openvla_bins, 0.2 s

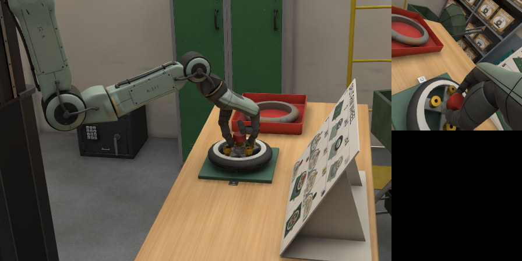R 124 25 1717, 5 91 41, 98 -13 18, 20, tips 22 30 148, 20 86 149, 8 53 87, -13 48 79. Camera 804, -5 -91 -41

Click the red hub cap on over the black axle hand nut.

127 122 126 128 128 127 113 127 126 128 128 130 128 128 128 129 128 128 128
